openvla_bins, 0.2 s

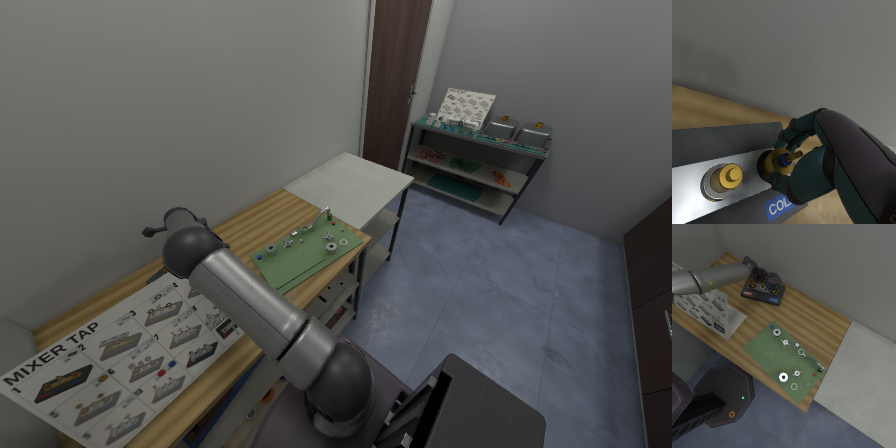R -545 68 920, -1 72 70, -44 -63 64, 26, tips 14 27 124, 25 67 125, 6 69 125, -10 43 56, -22 42 51. Base. Camera 756, 0 -73 -68

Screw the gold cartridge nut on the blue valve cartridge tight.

128 128 128 128 128 128 34 120 106 137 130 140 132 128 140 133 128 128 128 128 128 128 128 128 128
